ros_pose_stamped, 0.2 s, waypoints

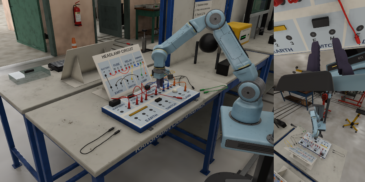R 550 -3 100, -2 2 -100, -42 -91 -1, 23. Base. Camera 335 1231 666, 24 -87 -43, -96 -27 0
pose: {position: {x: 0.5499, y: -0.0030, z: 0.0997}, orientation: {x: -0.977, y: 0.215, z: 0.011, w: 0.008}}
gripper: {position: 0.0226}
base: {forward: 0.0000, left: 0.0000, turn_left: 0.000}

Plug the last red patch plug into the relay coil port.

pose: {position: {x: 0.5118, y: -0.0274, z: 0.0971}, orientation: {x: -0.969, y: 0.121, z: 0.215, w: 0.034}}
base: {forward: 0.0000, left: -0.0001, turn_left: 0.000}
